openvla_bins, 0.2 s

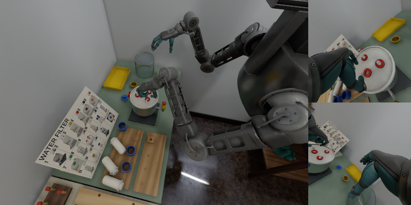R 51 -329 865, -28 58 76, -94 -3 -33, 96, tips 15 -12 123, 21 106 124, 4 106 125, -13 107 122. L -43 -33 813, -5 65 76, 98 18 -10, 26, tips 16 -19 106, 17 -76 108, 7 -44 74, -10 -40 66. Base. Camera 1638, 3 -57 -82

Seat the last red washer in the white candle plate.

128 128 128 128 128 128 255 128 128 128 128 128 128 128 128 128 128 128 128 129 127 132 142 131 127 70 128 128 128 128 128 128 128 128 128 128 128 128 128 128 128
